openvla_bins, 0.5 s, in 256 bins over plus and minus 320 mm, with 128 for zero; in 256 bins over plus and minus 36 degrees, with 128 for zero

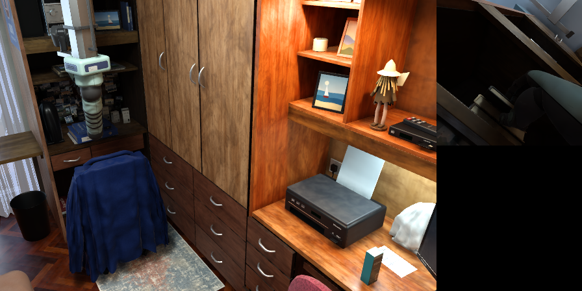R -1030 -517 2521, -56 -27 78, -14 -90 -41, 29, tips 15 24 125, 22 69 126, 5 68 126, -13 69 122, -33 69 109. Base. Camera 1146, 0 -90 -43

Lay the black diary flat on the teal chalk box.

128 128 128 128 128 128 31 128 132 128 128 124 128 128 124 128 128 125 128 129 125 128 128 128 128
